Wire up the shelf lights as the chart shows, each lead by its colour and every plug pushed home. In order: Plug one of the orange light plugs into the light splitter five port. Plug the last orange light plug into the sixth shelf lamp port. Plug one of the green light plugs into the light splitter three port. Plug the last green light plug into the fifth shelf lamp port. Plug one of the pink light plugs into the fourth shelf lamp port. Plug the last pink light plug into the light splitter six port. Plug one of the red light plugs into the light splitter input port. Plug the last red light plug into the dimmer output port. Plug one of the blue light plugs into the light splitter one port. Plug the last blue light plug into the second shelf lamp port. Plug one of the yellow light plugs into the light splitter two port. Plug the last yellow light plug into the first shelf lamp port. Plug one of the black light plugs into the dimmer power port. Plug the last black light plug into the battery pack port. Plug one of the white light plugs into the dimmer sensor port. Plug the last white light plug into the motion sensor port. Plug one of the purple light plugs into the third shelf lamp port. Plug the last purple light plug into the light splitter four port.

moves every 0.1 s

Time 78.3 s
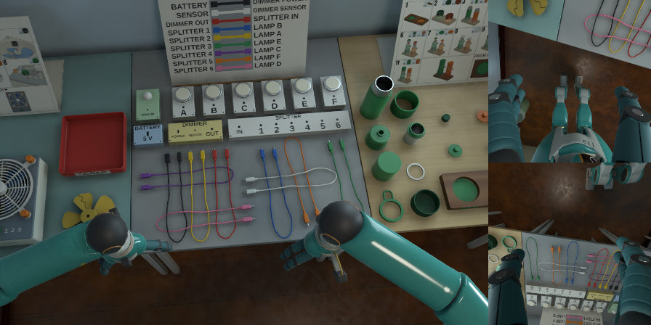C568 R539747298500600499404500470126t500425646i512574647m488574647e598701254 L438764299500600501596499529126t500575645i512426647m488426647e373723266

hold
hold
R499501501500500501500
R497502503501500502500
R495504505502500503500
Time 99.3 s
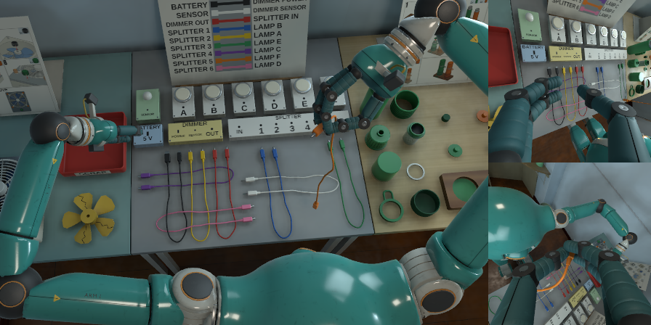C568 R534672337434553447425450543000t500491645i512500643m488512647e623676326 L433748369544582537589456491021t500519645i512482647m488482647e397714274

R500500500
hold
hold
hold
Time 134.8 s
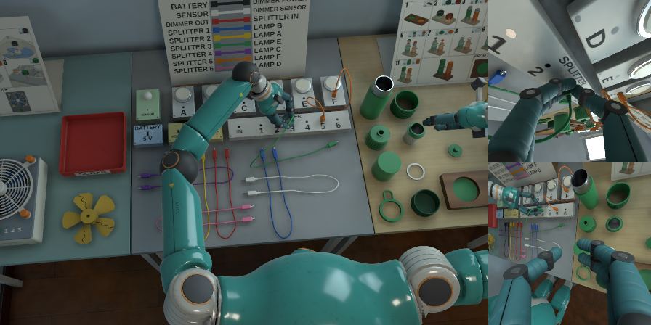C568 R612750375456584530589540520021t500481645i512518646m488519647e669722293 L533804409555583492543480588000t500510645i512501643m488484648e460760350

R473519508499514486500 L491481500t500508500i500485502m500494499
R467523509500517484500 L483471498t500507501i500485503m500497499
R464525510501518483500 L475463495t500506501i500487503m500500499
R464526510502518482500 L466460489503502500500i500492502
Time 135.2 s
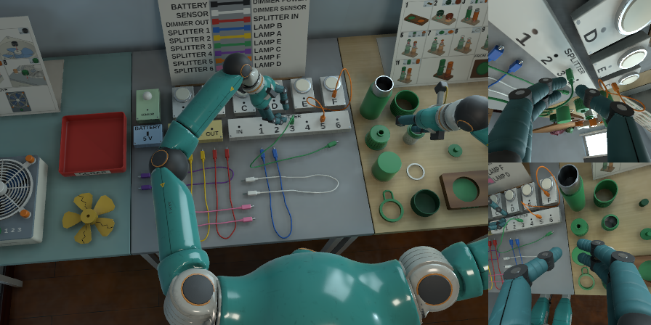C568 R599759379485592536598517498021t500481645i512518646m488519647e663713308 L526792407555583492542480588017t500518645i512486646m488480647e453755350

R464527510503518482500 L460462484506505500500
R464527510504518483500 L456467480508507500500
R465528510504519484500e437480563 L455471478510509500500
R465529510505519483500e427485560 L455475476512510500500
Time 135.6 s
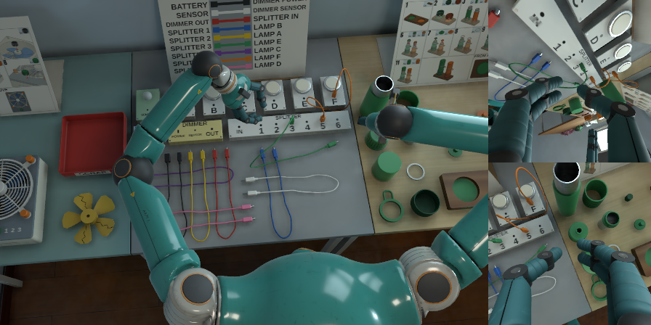C568 R585771384520589540595492472021t500481645i512518646m488519647e642703335 L508777399554584498551469581020t500519645i512482647m488481647e433750342

R465530510506518483500e419495554 L454476474513510501500
R466531510507517483500 L453479473513510502500
R468532510507517482500 L454480473513511502500
R471534509508517482500 L455480473514512502500
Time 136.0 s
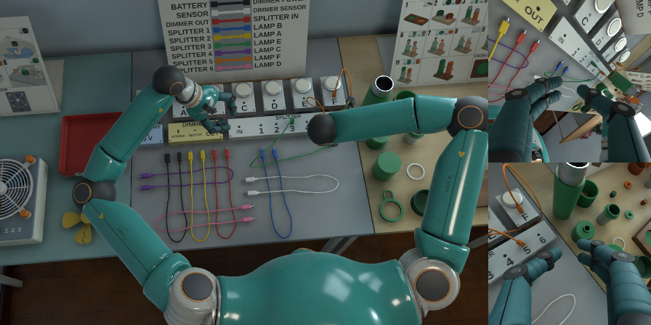C568 R571784388553575538579471446021t500481645i512518646m488519647e605705356 L487767388553585508563455564020t500519645i512482647m488481647e414746328

R473536507509515483500 L455481473514512503500
R480538505508512485500e432532509 L454482473514512504500e470489456
R488539503506509489500e445530502 L454483472514512504500e486495476
R494532501504505494500 L454483472515512504500e476480447
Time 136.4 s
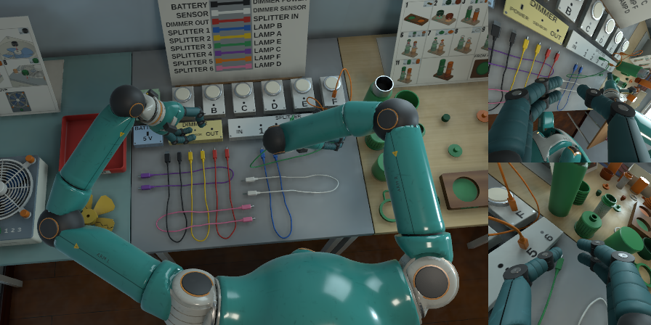C568 R564798391574558534561463430021t500481645i512518646m488519647e576720361 L469760378550585517574448543020t500519645i512482647m488481647e402743309

R499524500 L456485474515512504500
R500513500 L466486478512510504500
R500507500 L476492484508507503500e496467460
R500503501 L479494488507506503500e505448459
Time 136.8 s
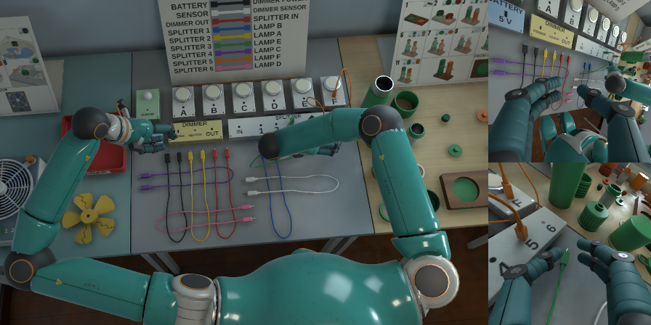C568 R563807391577554533557463427021t500481645i512518646m488519647e573726361 L451754367548583526582446519020t500519645i512482647m488481647e395728286

R500503500 L481494488507507503500
L479491486508507504500e528428460
L472489484511508506500e526449462
L470489484512508506500
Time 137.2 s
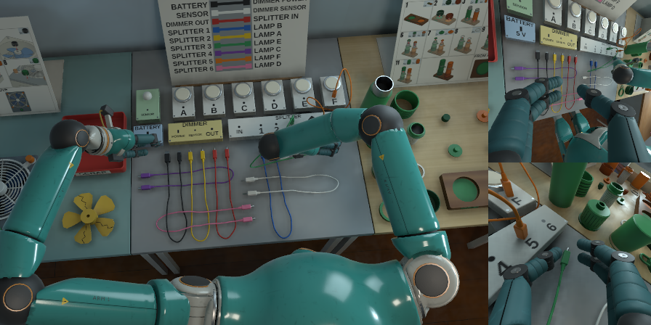C568 R563808391577555533558463427021t500481645i512518646m488519647e573726361 L443751362546583531586450506020t500519645i512482647m488481647e405700268

L477492487510507504500
L487496491506505503500
hold
L499500500
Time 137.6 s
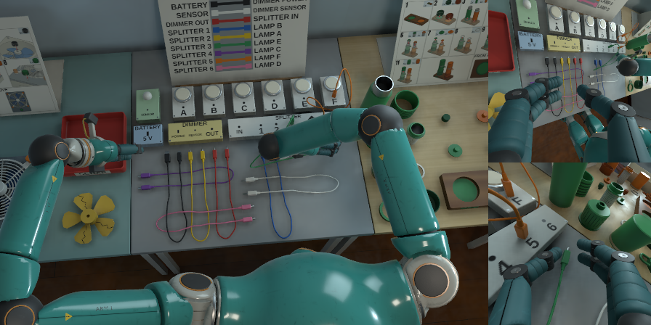C568 R563808391577555533558463427021t500481645i512518646m488519647e573726361 L435748357544581538589455492020t500519645i512482647m488481647e407697260

hold
R500500500 L500500500
R500503499500497500500
R500508499500490500500
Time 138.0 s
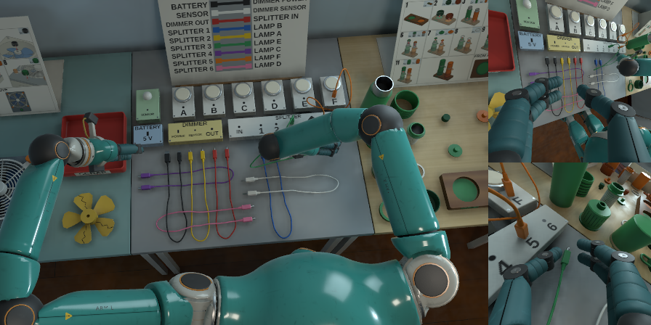C568 R563808391576555534559463428021t500481645i512518646m488519647e573726361 L435748357544582537589455492020t500519645i512482647m488481647e407697261

R500511499499488500500t500501500i500499500m500498500
R500511499t500505499i500496499m500495499
R500511499500498500500t500504500i500495500m500494500
R499510500t500504500m500495500
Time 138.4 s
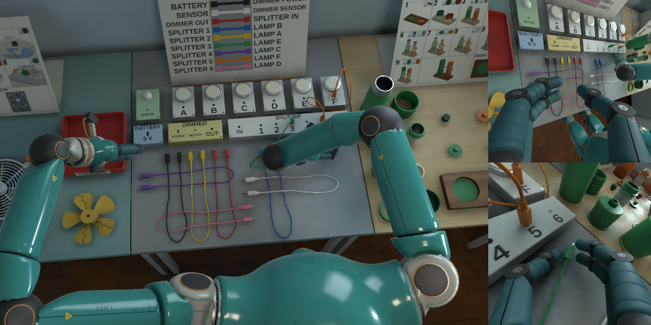C568 R563813390572555542566462435016t500483645i512516646m488516647e573728362 L435748357544582537589455492020t500519645i512482647m488481647e407697261

R500507500t500503501i500496501m500495500
Rt500503501i500496500m500495500
R501503499t500500501i500495500m500499500
Rt500498501i500494500
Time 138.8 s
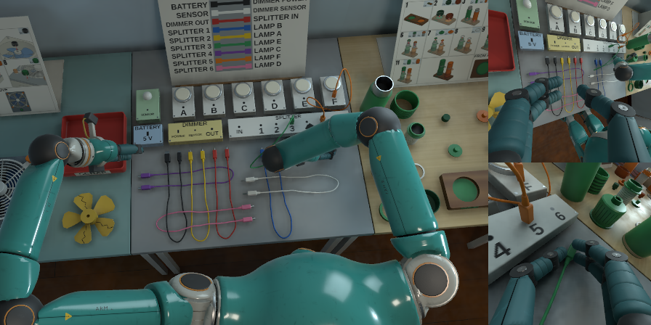C568 R562814391572555543567463435007t500488645i512511647m488512647e572729362 L435748357544582537589455492020t500519645i512482647m488481647e407697261

Rt500497500i500495500
Ri500495500
Rt500508497i500495497m500491497
Rt500517493i500489494m500485494
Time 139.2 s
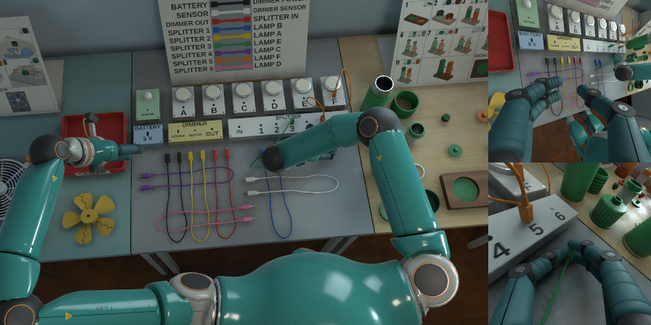C568 R562814391572555543567463435004t500488644i512505646m488512647e572729362 L435748357544582537589455492020t500519645i512482647m488481647e407697261

Rt500524488i500485491m500479491
Rt500520489m500479490
Rm500477489
R501500499t500518490
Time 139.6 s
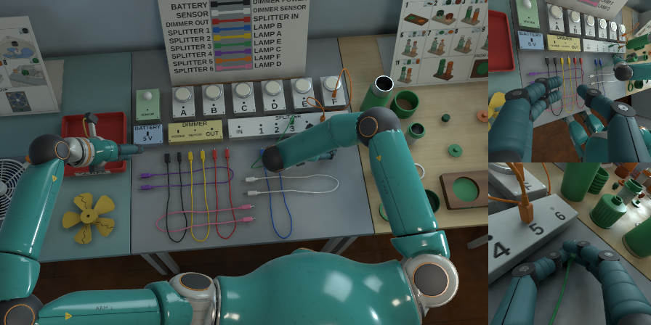C568 R562814391572555543567463436000t500493643i512499642m488513647e572729362 L435748357544582537589455492020t500519645i512482647m488481647e407697261

R500495499 L500500500
R500485501t500516492i500492496
R499474503501501504500t500510495i500497498m500482492
R497463507502502511500t500505499i500501501m500486495
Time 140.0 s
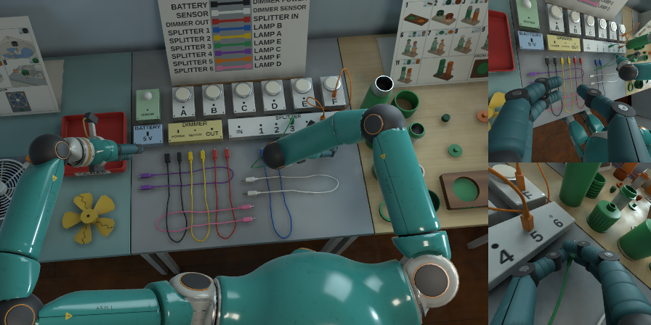C568 R562808391571556543567464435000t500493643i512499643m488513647e575724361 L435748357544582537589455492020t500519645i512482647m488481647e407697261

R496459511503503519500t500505498
R495461515503504527500
R495467518502506531500t500507497i500499499m500487494
R495473520501508533500
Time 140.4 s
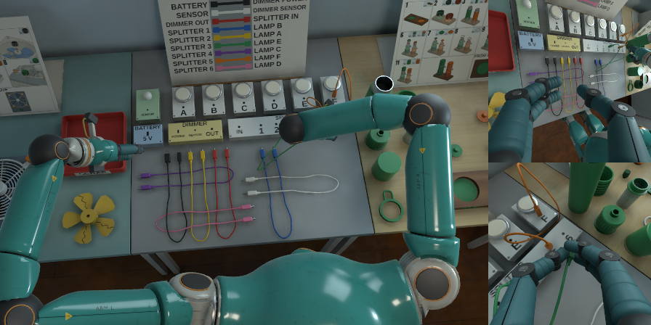C568 R560792397548577541571493430000t500491644i512500644m488512648e594710359 L435748357544582537589455492020t500519645i512482647m488481647e407697261

R494479521499509533500e550492490
R494484522497510533500t500509496i500497499m500485494e544500491
R493487523495511533500t500508497i500498499m500486494e541508492
R494492525493511533500t500509496i500497499e535514494
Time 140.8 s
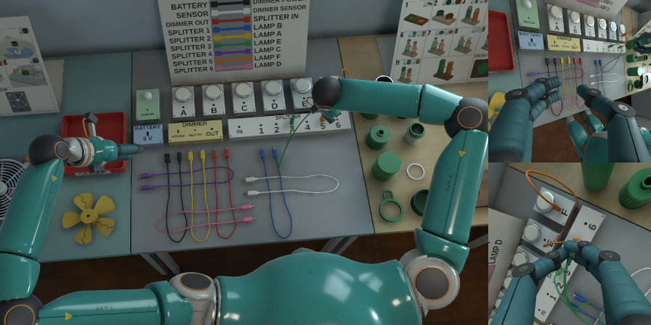C568 R556785407511594533554523419000t500491644i512500643m488512647e614709355 L435748357544581537589455492020t500519645i512482647m488481647e407697261

R494497526491511532500t500511495i500496498m500483492
R494500526489511531500t500513493i500494497m500481491
R494506527487511530500t500516492i500493496m500479490
R494513529486511529500t500517491i500491495m500477489
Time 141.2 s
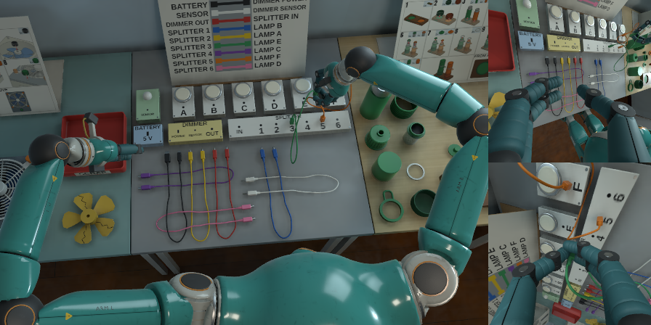C568 R553785416475595521530528409000t500492644i512499643m488512647e623720355 L435748357544582537589455492020t500519645i512482647m488481647e407697261

R494522527486509525500t500519490i500490495m500475488
R495531522489506519500
R496533515493504512500t500517491i500492496m500477488
R498528508t500515493i500494497m500478490
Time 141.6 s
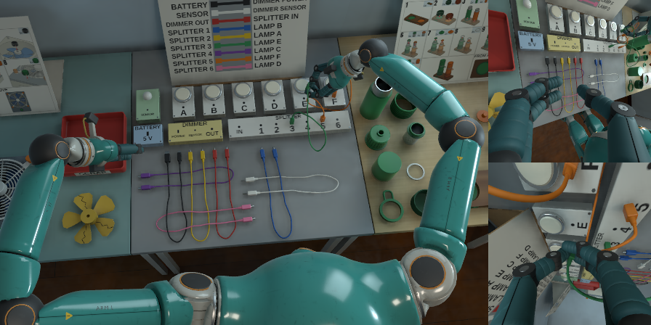C568 R549795427447584509510517402000t500493644i512498643m488512647e619737359 L435748357544582537589455492020t500519645i512482647m488481647e407697261

R499518503t500509496i500498499m500483492
Rt500508496i500501500m500488495
hold
Rt500509496i500499500
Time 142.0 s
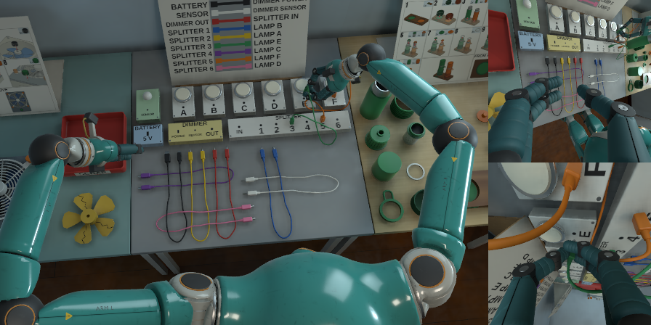C568 R549801428445583508509516402000t500492644i512500643m488513648e618740360 L435748357544582537589455492020t500519645i512482647m488481647e407697261

hold
hold
hold
R500505499504500499500
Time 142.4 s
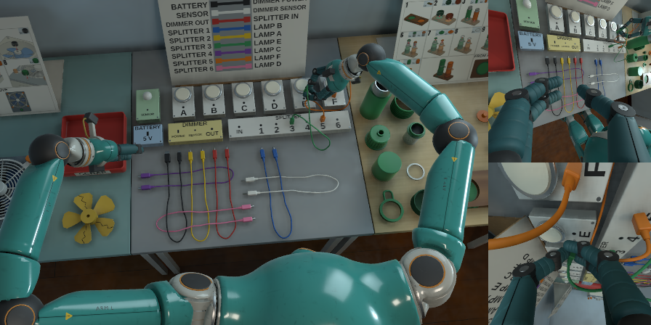C568 R549801428445583509509516402000t500492644i512500644m488513648e618740360 L435748357544582537589455492020t500519645i512482647m488481647e407697261

R499509499508500498500
R499510499
R500508500502500500500
R500506500
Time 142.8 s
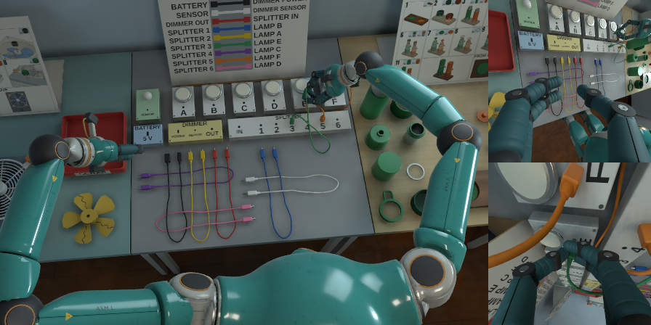C568 R549805428447583515509523403000t500492644i512500644m488513648e621740359 L435748357544582537589455492020t500519645i512482647m488481647e407697261

R500505500t500510496i500498499m500486495
R500506500t500512494i500496497m500484493
R500508500t500514493i500494497m500482493
R500510499t500517491i500492496m500480491
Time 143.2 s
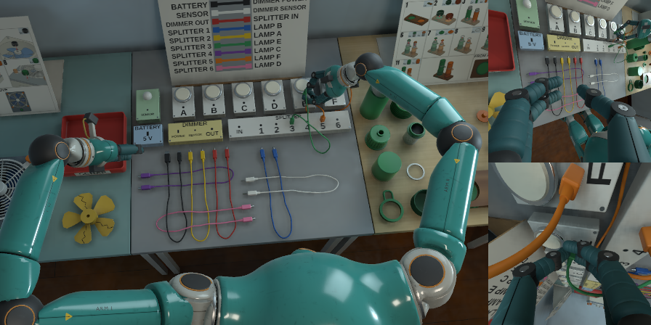C568 R549806428446583515509524403000t500493644i512499643m488513647e621741359 L435748357544582537589455492020t500519645i512482647m488481647e407697261

R500512499t500518490i500491495m500478490
R501514499t500520488i500490494m500477489
R501515499
R500515500t500520489
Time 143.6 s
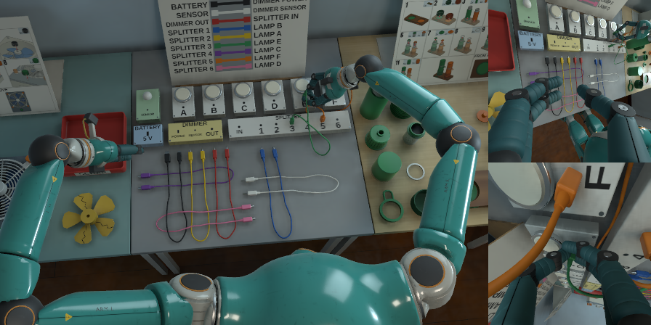C568 R549808428446582516509524403000t500493643i512498642m488513647e621742359 L435748357544582537589455492020t500519645i512482647m488481647e407697261

R500511499
R501504499
R500498499
R500498499
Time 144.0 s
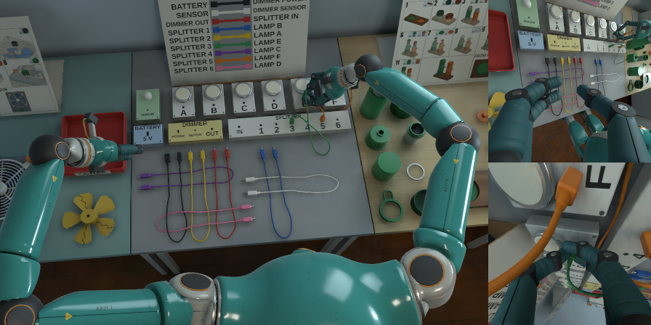C568 R549807428446583515509523403000t500493643i512498642m488513647e621742359 L435748357544582537589455492020t500519645i512482647m488481647e407697261

hold
Rt500515492i500495497m500481492
R500499500t500511495i500498499m500484494
Ri500497499
Rt500506497i500502500m500488495
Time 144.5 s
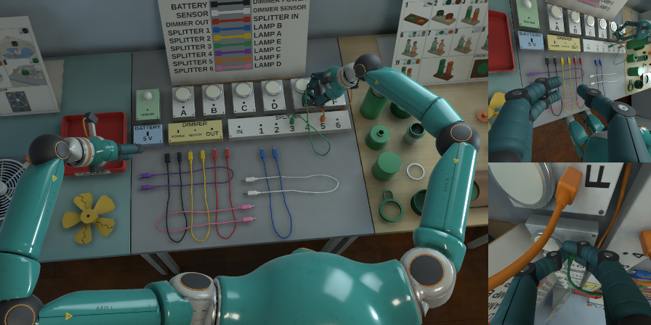C568 R549807428447583515509523403000t500493644i512499643m488513648e621741359 L435748357544582537589455492020t500519645i512482647m488481647e407697261

R500500500t500496500i500512502m500498497
Rt500489502i500517503m500504499
R501498500t500488502i500517503m500505499
R504491499t500490502m500506500
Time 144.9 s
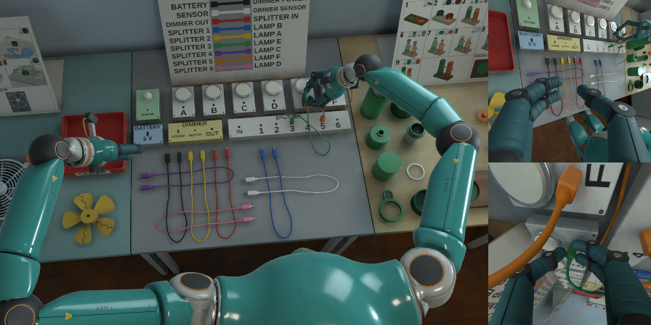C568 R549807428446583515509523403013t500484645i512513646m488516647e621741359 L435748357544582537589455492020t500519645i512482647m488481647e407697261

R507482497t500496501i500505501
R513471494t500499500m500503500
R519463490500499500500m500502500
R525460485502496499500m500499500e526474484
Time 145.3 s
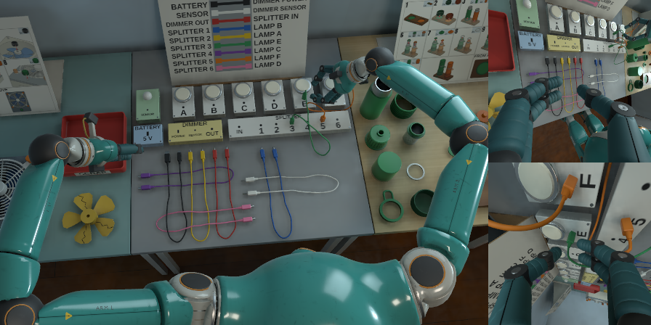C568 R555795425446583515510524403022t500480646i512518647m488520647e627735356 L435748357544582537589455492020t500519645i512482647m488481647e407697261

R529461480505493498500
R531465477508489497500
R532469475511486497500
R532472474512484497500
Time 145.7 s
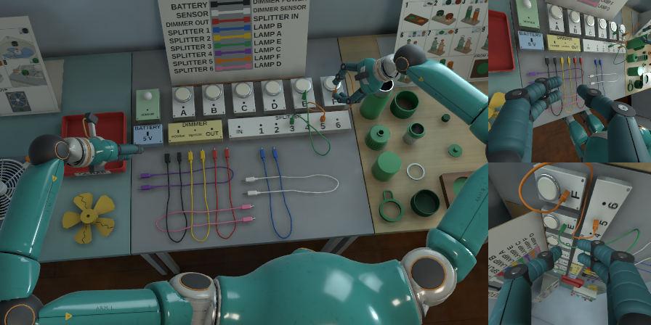C568 R568779416447583517525535410021t500480646i512518647m488519647e642725345 L435748357544582537589455492020t500519645i512482647m488481647e407697261

R532474473513482496500
R531476473513481495500
R531478473513481495500
R531480473514481495500
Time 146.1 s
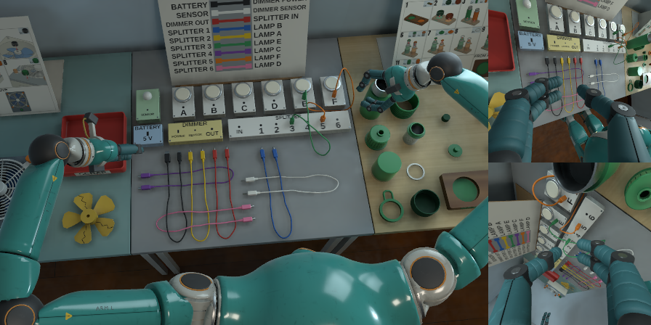C568 R582768404448583520551549429021t500480646i512518647m488519647e654721331 L435748357544581537589455492020t500519645i512482647m488481647e407697261

R531480473514480495500
R530480473514480494500
R530482474515480494500
R530483474515479494500
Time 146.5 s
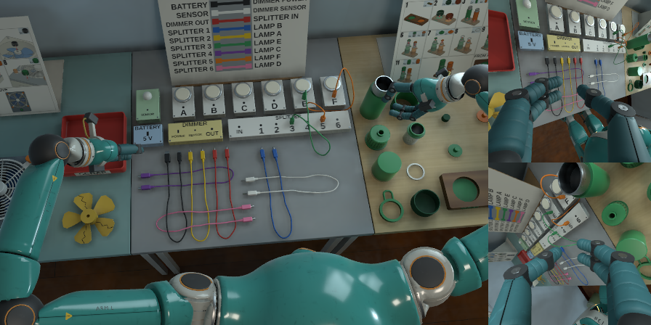C568 R595760392448582523572556460021t500480646i512518647m488519647e663718314 L435748357544582537589455492020t500519645i512482647m488481647e407697261

R530483474515479493500
R529483474515479493500
R527483475515479493500
R524485478515480493500
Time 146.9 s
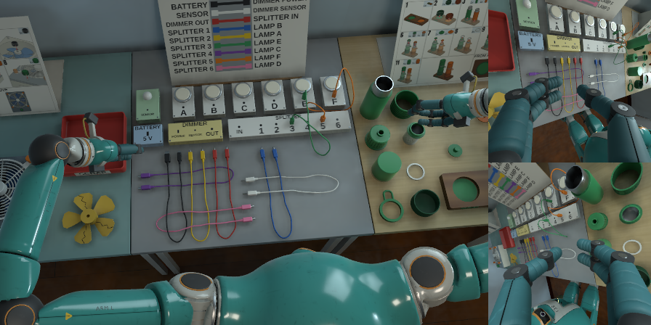C568 R608752381449582526585553498021t500480646i512518647m488519647e667716298 L435748357544582537589455492020t500519645i512482647m488481647e407697261

R520488482513482493500
R515492487509486495500
R510495492506491497500e502503490
R505498497503496498500
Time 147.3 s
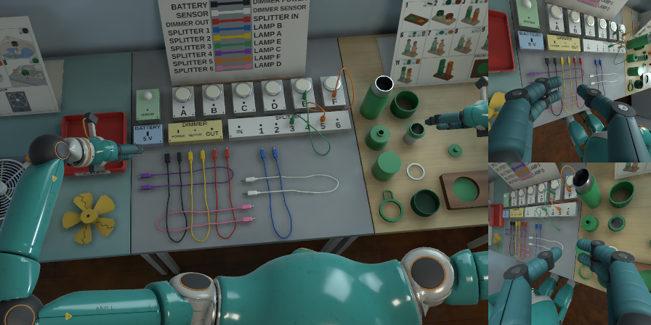C568 R615748375449582528586545524021t500480646i512518647m488519647e668716289 L435748357544582537589455492020t500519645i512482647m488481647e407697261

hold
hold
R499500500500500500500
hold
B500502500
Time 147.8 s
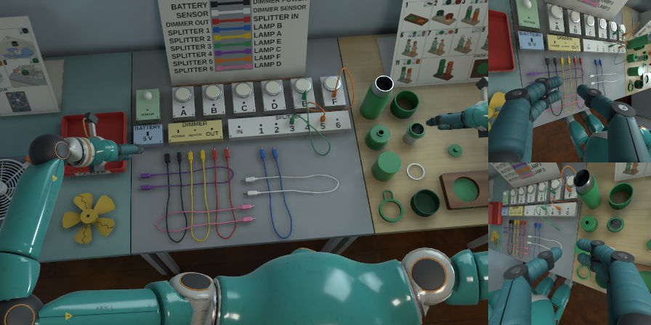C568 R615748374450582528586544525021t500480646i512518647m488519647e668716289 L435748357544582537589455492020t500519645i512482647m488481647e407697261

B500506500
B500511500
B500516500
B500520499
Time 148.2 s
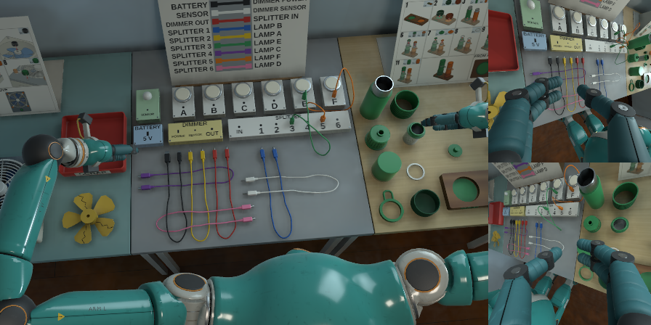C568 R612748374450582528586544525021t500480646i512518647m488519647e664716289 L432748357544582537589455492020t500519645i512482647m488481647e403697260

B500524499
R500500500 B501527500
B501530500
B500532499
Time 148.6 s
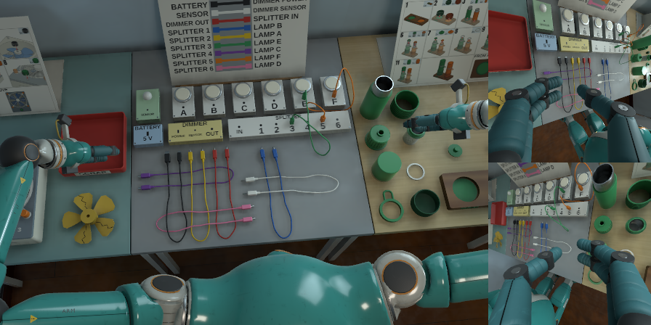C568 R599748373450582528586544525021t500480646i512518647m488519647e652716288 L419748356544582537589455492020t500519645i512482647m488481647e391697260

B500534499
B500536500
B501537500
B501537499
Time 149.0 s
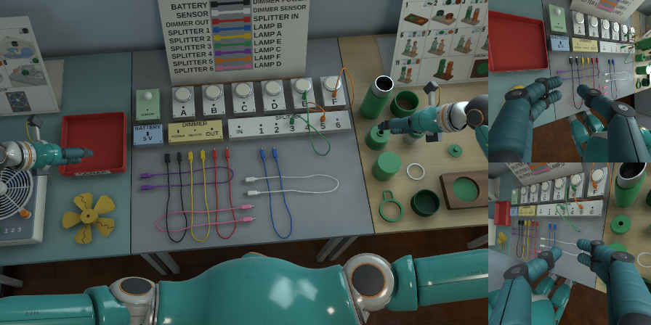C568 R584748372450582528586544525021t500480646i512518647m488519647e637716286 L404748355544582537589455492020t500519645i512482647m488481647e376697259

B501537499
B500537499
B500535499
B500533499
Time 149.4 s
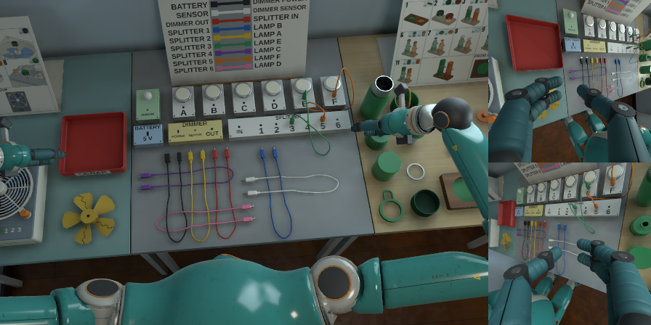C568 R568748370450582528586544524021t500480646i512518647m488519647e621716285 L388748354545582537589455491020t500519645i512482647m488481647e360697258

B501531500
B501528500
B500524500
B500521499
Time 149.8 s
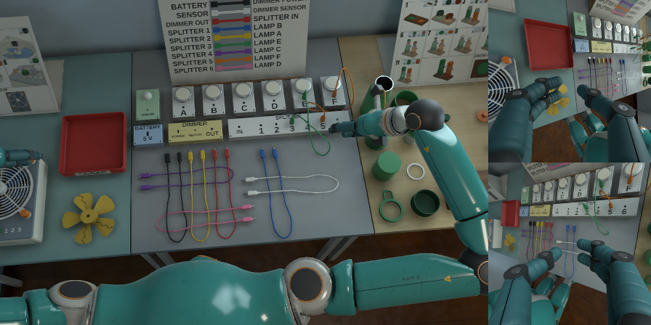C568 R555748369450582528586544524021t500480646i512518647m488519647e608716284 L375748354545582537589455491020t500519645i512482647m488481647e347697257

B500517499
B500513500
B500508500
hold
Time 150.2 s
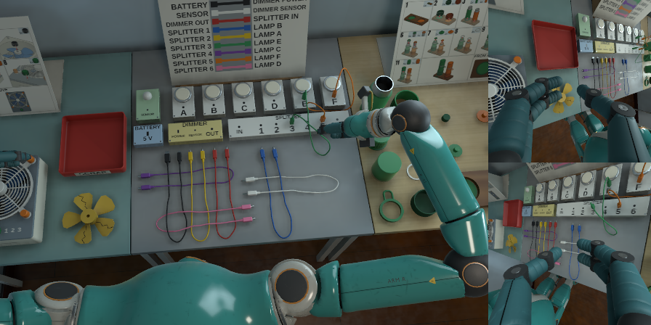C568 R550748369450582528586544524021t500480646i512518647m488519647e602716283 L370748353545582537589455491020t500519645i512482647m488481647e341697257

hold
hold
hold
hold
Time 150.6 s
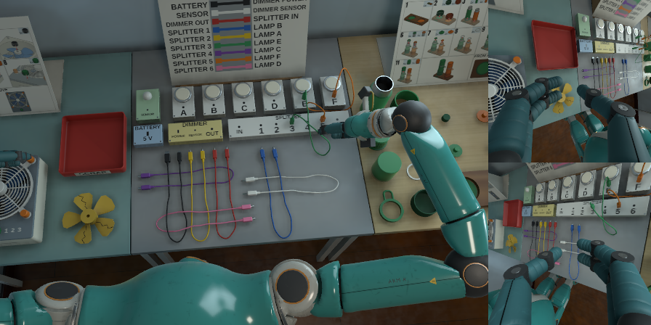C568 R550748369450582528586544524021t500480646i512518647m488519647e602716283 L370748353545582537589455491020t500519645i512482647m488481647e341697257

hold
hold
R496504497499503497500
R489508494497507493500
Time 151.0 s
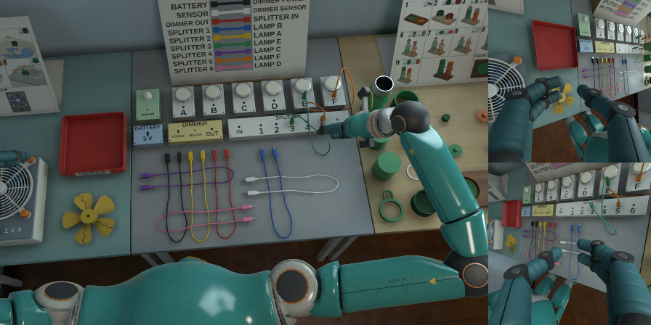C568 R549749368452583529588543522021t500480646i512518647m488519647e602716283 L370748353545582537589455491020t500519645i512482647m488481647e341697257

R482512489495511489500
R477516486494515486500
R473519484495519484500
R471521483495520482500
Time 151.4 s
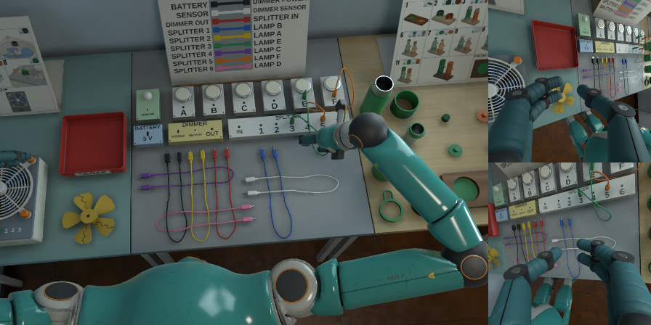C568 R540755362476593530597525500021t500480646i512518647m488519647e601715289 L370748353545582537589455491020t500519645i512482647m488481647e341697257

R470522482496521482500
R469523483497521482500
R469524483499521482500e466502576
R469524482500521482500
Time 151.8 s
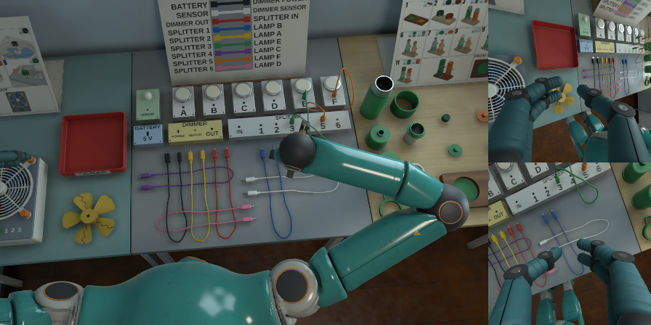C568 R528766355512595528595497469021t500480646i512518647m488519647e592716317 L370748353544582537589455491020t500519645i512482647m488481647e341697257

R469525482502521482500
R469527482503520482500e429498567
R470528482504519482500e419489553
R470528482505519482500e411485540
